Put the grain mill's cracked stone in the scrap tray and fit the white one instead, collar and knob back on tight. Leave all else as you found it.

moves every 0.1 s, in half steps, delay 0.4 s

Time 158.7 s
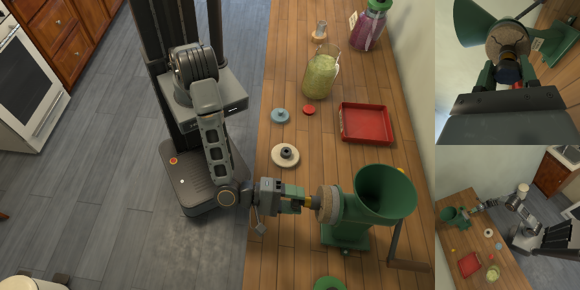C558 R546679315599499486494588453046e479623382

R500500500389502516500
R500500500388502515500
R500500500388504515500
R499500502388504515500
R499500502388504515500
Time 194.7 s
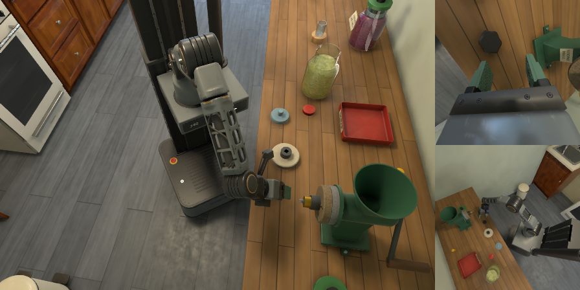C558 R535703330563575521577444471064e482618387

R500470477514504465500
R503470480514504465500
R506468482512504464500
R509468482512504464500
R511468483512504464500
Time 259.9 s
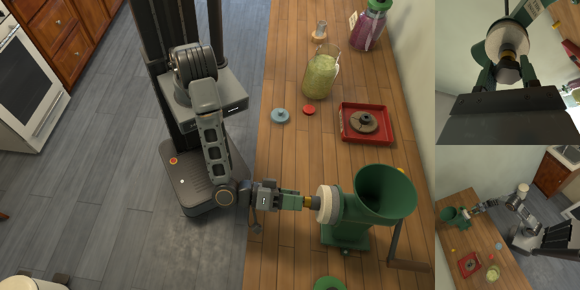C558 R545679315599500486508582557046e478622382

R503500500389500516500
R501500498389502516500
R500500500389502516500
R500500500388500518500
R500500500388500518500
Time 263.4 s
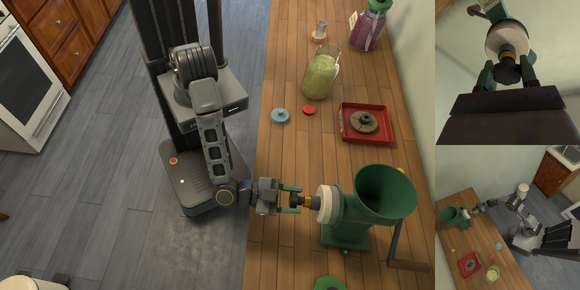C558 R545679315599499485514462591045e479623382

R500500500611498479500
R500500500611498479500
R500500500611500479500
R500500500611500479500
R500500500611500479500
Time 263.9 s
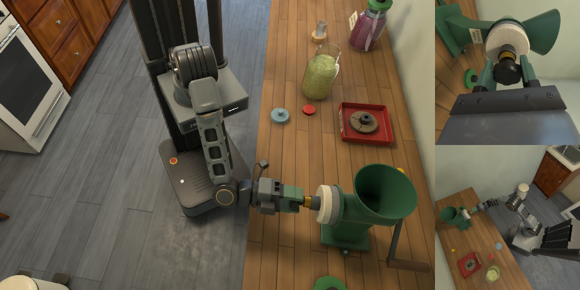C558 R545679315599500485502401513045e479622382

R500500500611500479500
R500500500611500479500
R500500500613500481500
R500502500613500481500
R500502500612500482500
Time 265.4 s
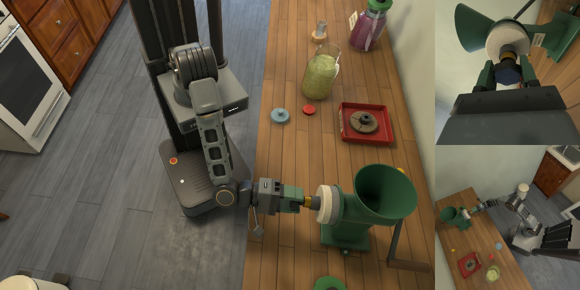C558 R546679315599499485498599486045e479623382

R500500500533500493500
hold
R500500500501500498500
hold
hold
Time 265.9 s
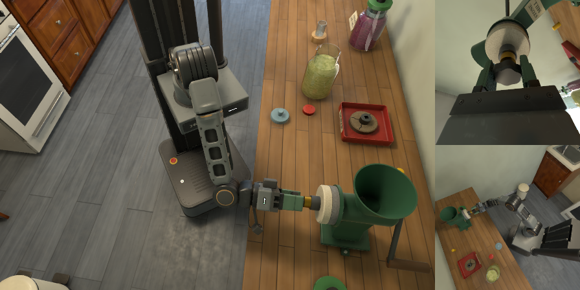C558 R546679315599500485510579560045e479623382

R500500500496500499510
R500500500487500500500
R500500500470500503500
R500500500452500506500
R500500500424500510500
R500500500401502515500
R500500500392502516500
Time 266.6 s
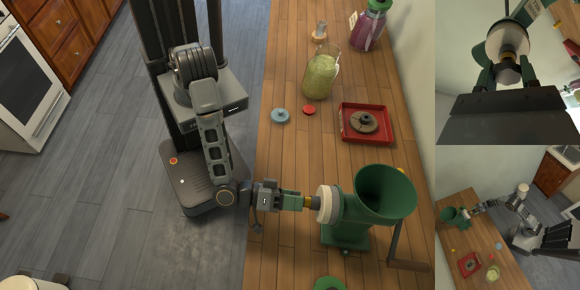C558 R546679315599500485509581558045e479623382

R500500500389500516500
R500500500388500518500
R500500500388502518500
R499498502389502516500
R500500500389500516500
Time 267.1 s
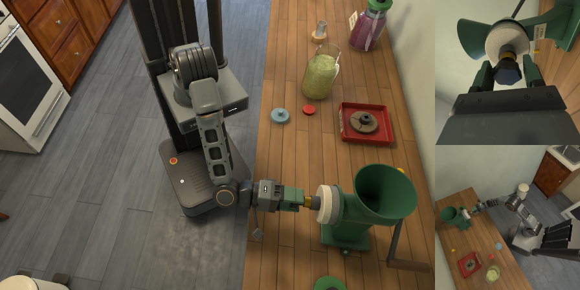C558 R546679315599499485499599490055e479623382

R500500500388500518500
R500500500388502518500
R500500500389502516500
R500500500389500516500
R500500500390500519500
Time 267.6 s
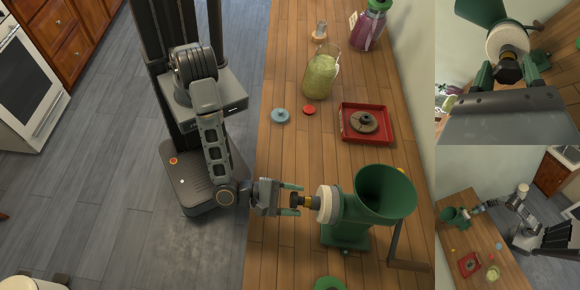C558 R546679315599499485487542410055e479623382

R500500500388502518500
R500500500389502516500
R500500500389500516500
R500500500388500518500
R500500500388502518500
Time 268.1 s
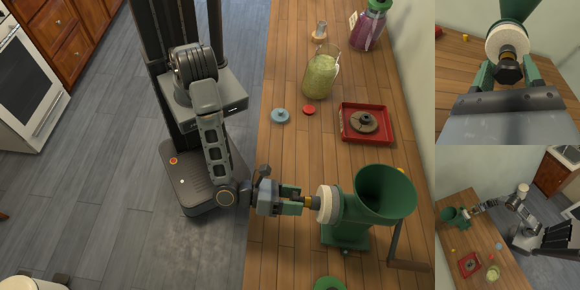C558 R546679315599499485487443419055e479623382

R500500500390502519500
R500500500388500518500
R500500500388500518500
R500500500389502516500
R500498500389502516500
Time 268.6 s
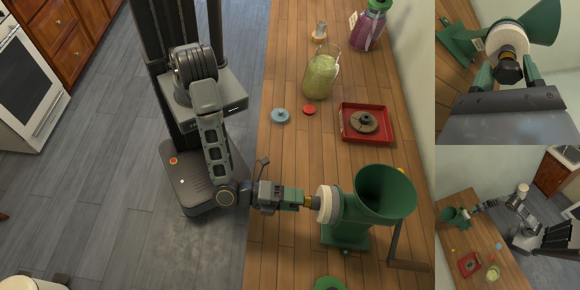C558 R546679315599499485500400507055e479623382

R500500500391500517500
R500500500390500519500
R500500500392502516480
R500500500412502513500
R500500500442500511500
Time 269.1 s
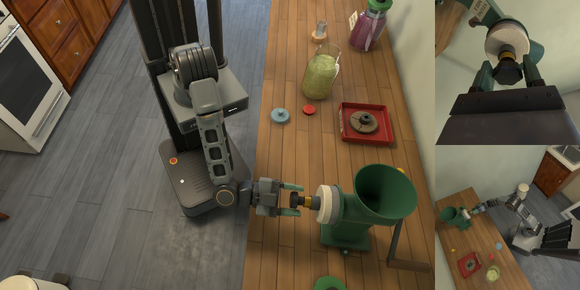C558 R546679315599499485513455588055e479623382

R500498500489500502500
R499500502535500494500
R499500502574500489500
R499500502599500485500
R500500500609498483500
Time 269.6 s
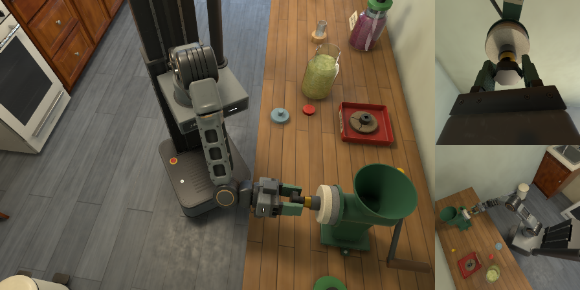C558 R546679315599499485514537592047e479623382

R500500500612498482500
R500500500612498482500
R500500500613498481500
R500500500613498481500
R500500500613498481500
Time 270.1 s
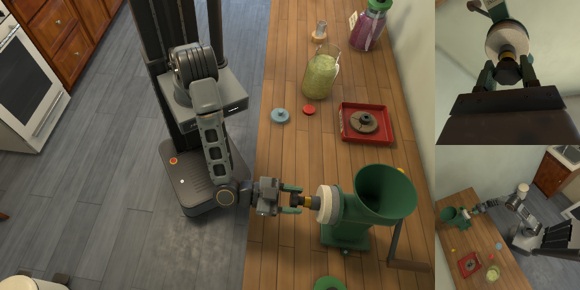C558 R546679315599499485514472595045e479623382

R500500500611498479500
R498500499610500481500
R498500499610500481500
R498500499611500479500
R498500499613500481500
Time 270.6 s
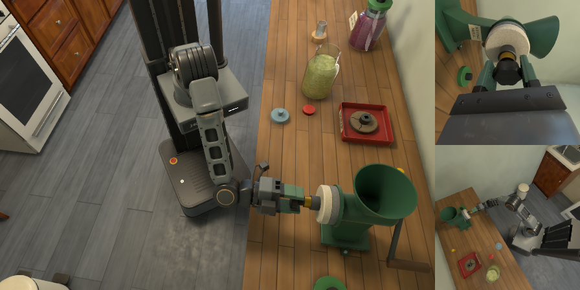C558 R546679315599500485503403523045e479623382

R500502500613500481500
R500502500613500481500
R500502500612500482500
R500502500612500482500
R500502500612500482500
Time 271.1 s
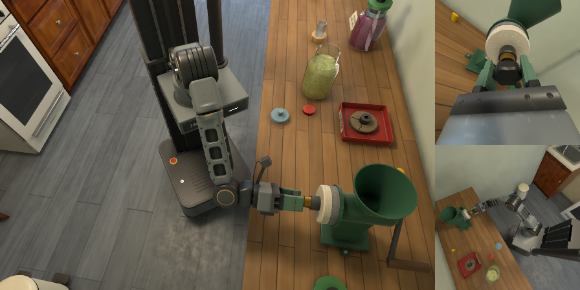C558 R546679315599500485489431429045e479623382

R500502500612500482500
R500502500612500482500
R499502502612500482500
R499502502612498482500
R499502502613498481500
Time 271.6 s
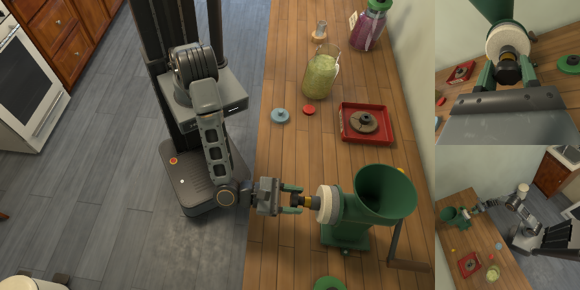C558 R546679315599499485486527405045e479623382

R499502502613498481500
R499500502613498481500
R499500502607498481500
R499500502588500484500
R499500502561500489500
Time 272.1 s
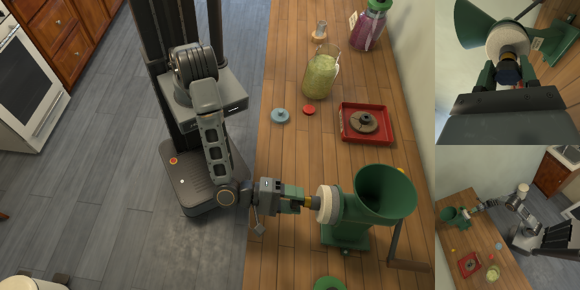C558 R546679315599500485497597475045e479623382

R499500502533500493500
hold
hold
hold
R499500502496500499510
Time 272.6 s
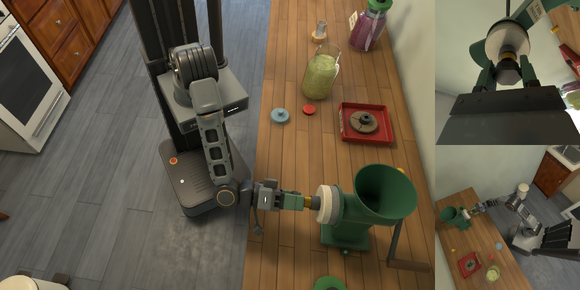C558 R546679315599500485509582557045e479623382

R499500502487500500500
R499500502470500503500
R499500502450500507500
R500500500423502512500
R500500500401502515500
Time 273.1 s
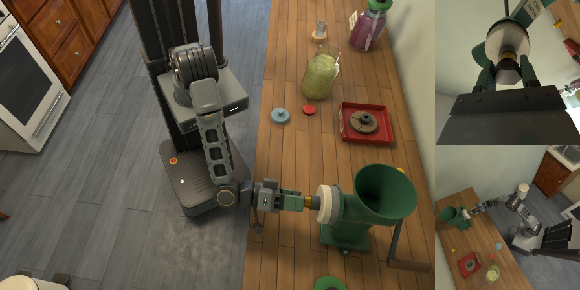C558 R546679315599500485509580560045e479623382

R500498500389500516500
R500498500389500516500
R500500500389502516500
R500500500389502516500
R500500500388500518500
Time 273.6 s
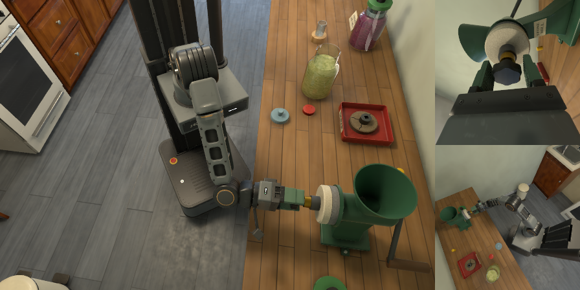C558 R546679315599499485501600499055e479623382

R500500500388500518500
R500500500389502516500
R500500500389502516500
R500500500388500518500
R500500500390500519500
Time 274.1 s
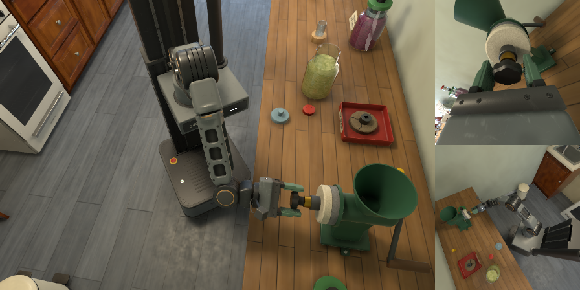C558 R546679315599499485488550415055e479623382

R500500500389502516500
R500500500389502516500
R500500500388500518500
R500500500388500518500
R500500500389502516500
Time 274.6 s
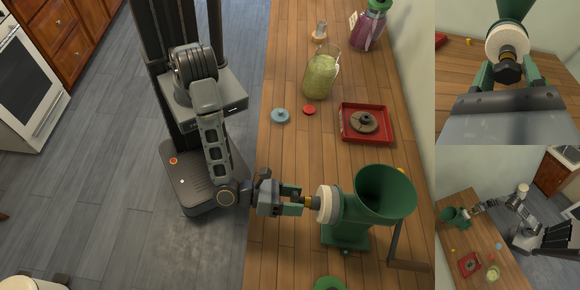C558 R546679315599499485486452413055e479623382

R500500500389502516500
R500500500388500518500
R500500500390500519500
R500500500390502519500
R500500500389502516500
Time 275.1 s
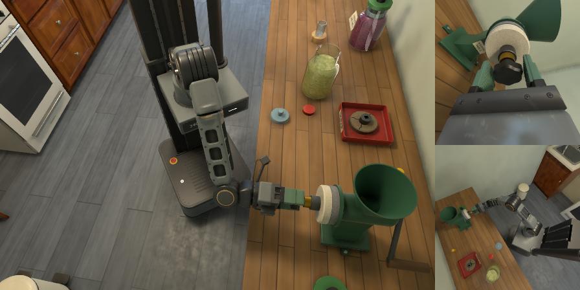C558 R546679315599498485498400497055e479623382

R500500500389500516500
R500500500388500518500
R500498500388502518500
R500500500394502517480
R500500500413500514500
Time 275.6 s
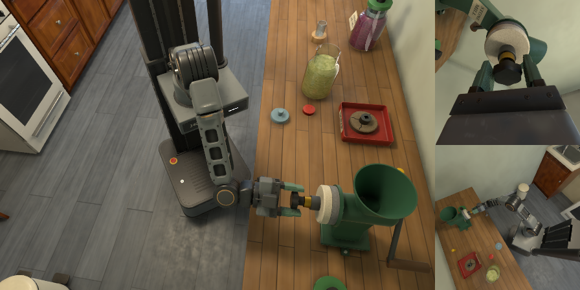C558 R546679315599499485512446583055e479623382

R500500500440500509500
R500500500487500500500
R500500500535500494500
R500500500574500489500
R500500500599500485500
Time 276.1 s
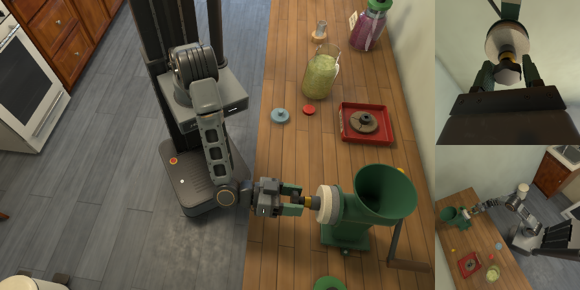C558 R546679315599499485514534593048e479623382

R500500500611500484500
R500500500612498482500
R500500500612498482500
R500500500612498482500
R500500500613498481500
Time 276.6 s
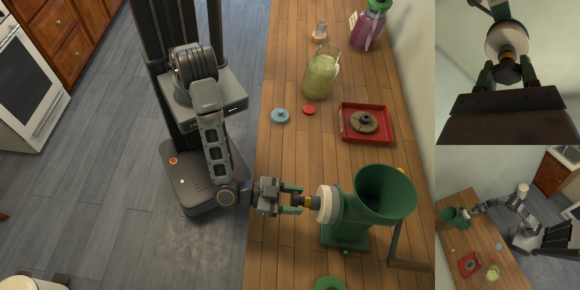C558 R546679315599499485515482597046e479623382

R500500500611498479500
R500500500611498479500
R500500500611498479500
R500500500611500479500
R500500500611500479500
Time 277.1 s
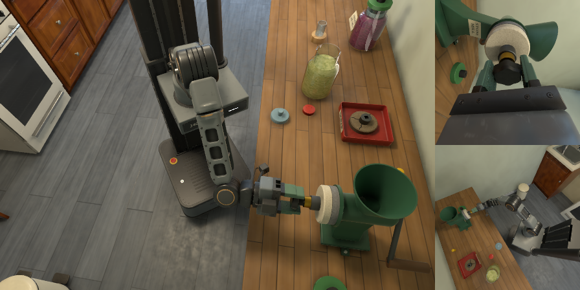C558 R546679315599500485505406533046e479623382

R500500500611500479500
R500500500611500479500
R500500500613500481500
R500500500613502481500
R500502500612502482500
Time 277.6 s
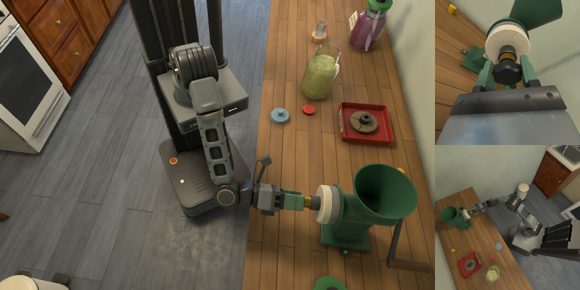C558 R546679315599500485491423437046e479623382

R500502500612500482500
R500502500612500482500
R500502500612500482500
R500502500612500482500
R500502500612500482500
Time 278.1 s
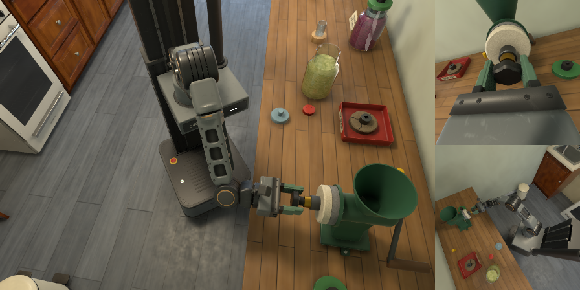C558 R546679315599499485486517402046e479623382

R500500500612500482500
R500500500612500482500
R500500500613500481500
R500500500609500483500
R500500500588500484500
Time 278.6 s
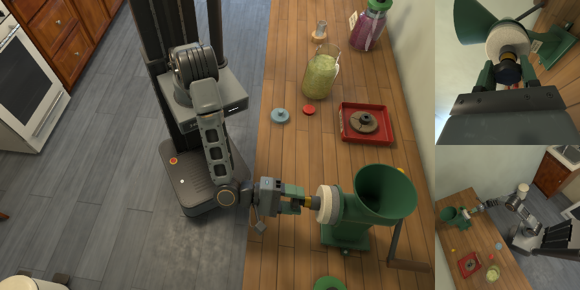C558 R546679315599499485495594465046e479623382

R500500500563500487500
R500500500533500493500
hold
hold
R500500500496500499510
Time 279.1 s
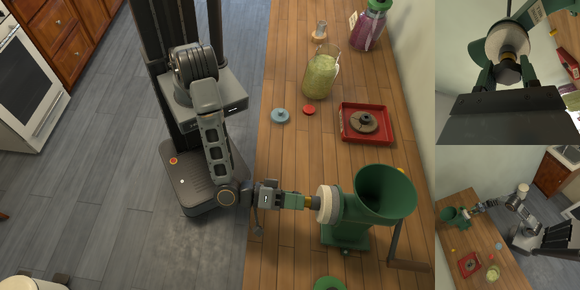C558 R546679315599500485508584553046e479623382

R500500500488500499500
R500500500470500503500
R500500500452500506500
R500500500424502510500
R500500500402502513500
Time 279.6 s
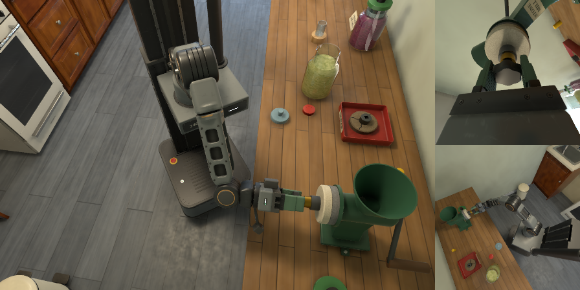C558 R546679315599500485509580559046e479623382

R500500500392500516500
R500500500388500518500
R500500500388502518500
R500500500389502516500
R500498500389500516500
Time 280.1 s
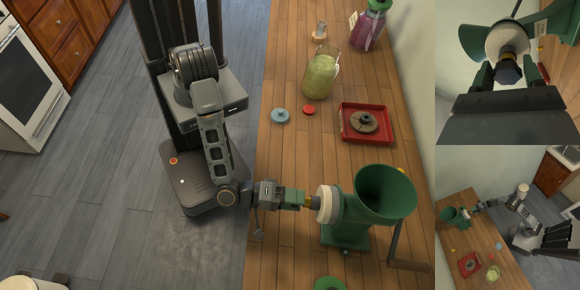C558 R546679315599499485501600500056e479623382

R500500500389500516500
R500500500389502516500
R500500500388502518500
R500500500388502518500
R500500500391500517500
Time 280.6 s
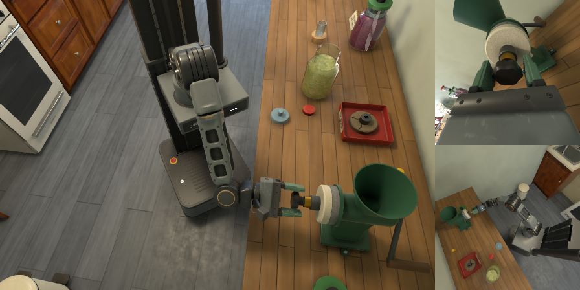C558 R546679315599499485488551415056e479623382

R500500500391500517500
R500500500388502518500
R500500500388502518500
R500500500389500516500
R500498500389500516500
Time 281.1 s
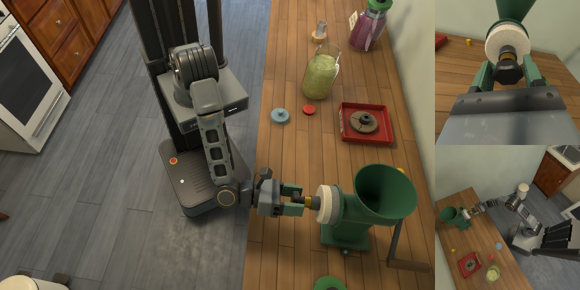C558 R546679315599499485486452413056e479623382

R498500499388502518500
R500500500388502518500
R500500500391500517500
R500500500391500517500
R500500500388502518500
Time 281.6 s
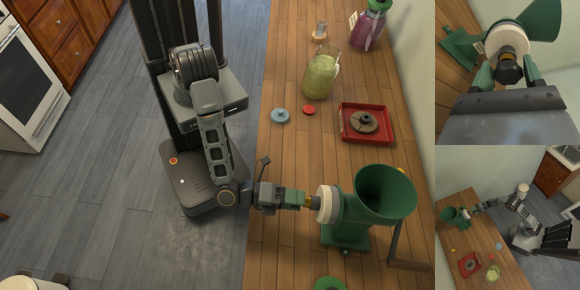C558 R546679315599499485498400497056e479623382

R499500502388502518500
R500500500394500517479
R500500500413500514500
R500500500437500510500
R500498500466500505500
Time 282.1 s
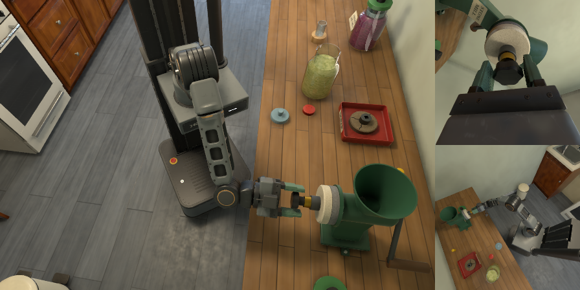C558 R546679315599499485512446583056e479623382

R500500500489500502500
hold
hold
hold
hold
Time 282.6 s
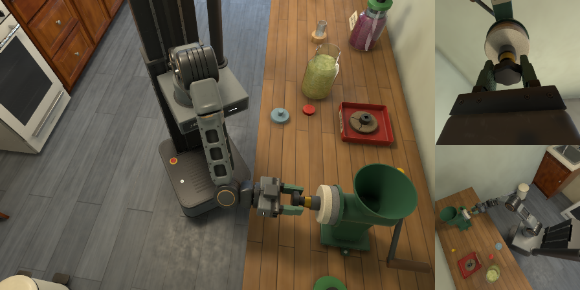C558 R546679315599499485515502599045e479623382

R500500500522500497500
R500500500548500494500
R500500500574500489500
R500500500594500486500
R500500500603500483500
R500500500606498483500
R500500500606498483500
R500500500606498483500
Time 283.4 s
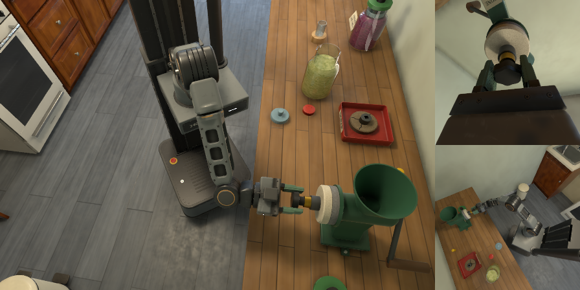C558 R546679315599499485514471595045e479623382

R500500500605498482500
R500500500605498482500
R500500500607500481500
R500500500607500481500
R500500500605500482500
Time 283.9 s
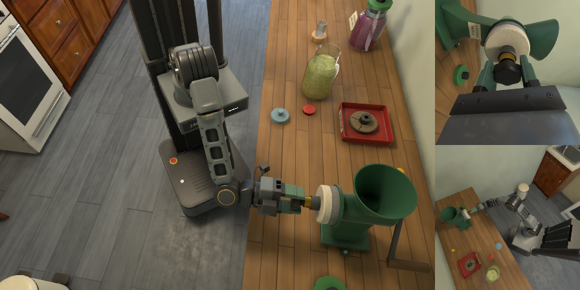C558 R546679315599500485504404529045e479623382

R500500500605500482500
R500502500606500480500
R500502500607500481500
R500502500606500483500
R500502500606500483500
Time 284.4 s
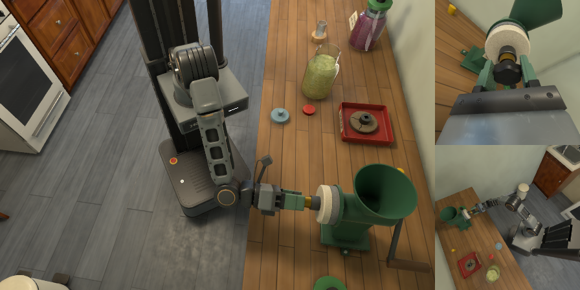C558 R546679315599500485491423437045e479623382

R500502500606500483500
R500502500602500485500
R500502500583500487500
R500502500561500489500
R500502500552500492500
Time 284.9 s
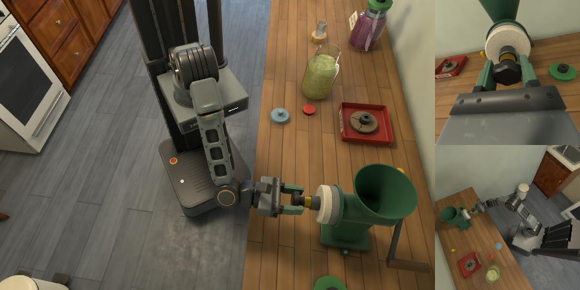C558 R546679315599499485485510402045e479623382

R500502500549498492500
R499502502549498492500
R499502502549498492500
R499502502549500492500
R499500502549500492500
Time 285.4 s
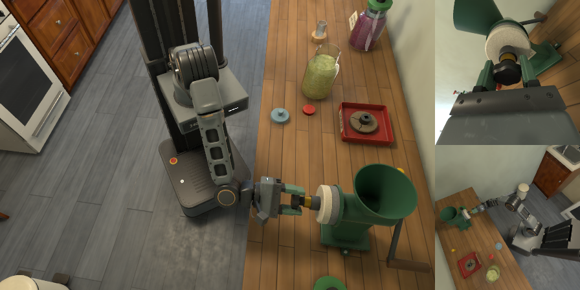C558 R546679314599499484490573433045e479623382

R499500502550500490500
R499500502550500490500
R499500502550498490500
R500500500486500502500
hold
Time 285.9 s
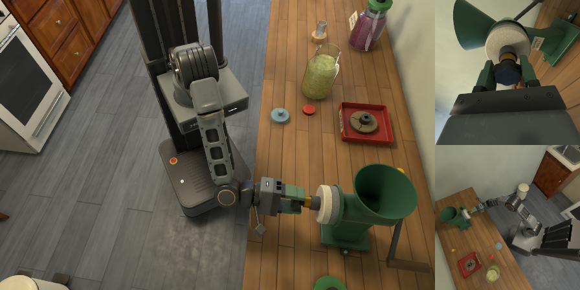C558 R547679314599500485496596471045e479623382

hold
hold
hold
R500500500511500498500
R500500500525500497500
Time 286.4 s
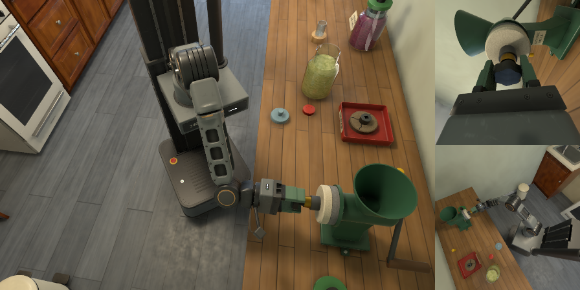C558 R547679314599500485498599484045e479623382

R500500500535500494500
R500500500535500494500
R500500500525500497500
hold
hold
R500500500506500499510
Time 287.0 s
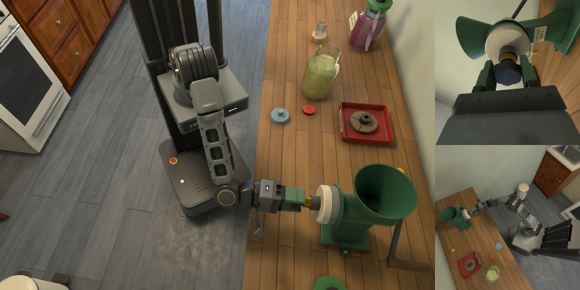C558 R547679314599500485500600497046e479623382

R500500500506500499507
hold
hold
R499498502503500500514
R493498502
R486500502
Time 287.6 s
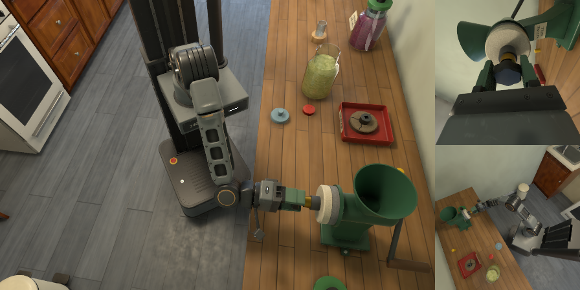C558 R547679314599500485501600504050e479623382

R475500503
R462500506
R448498508
R441496508
R436490509
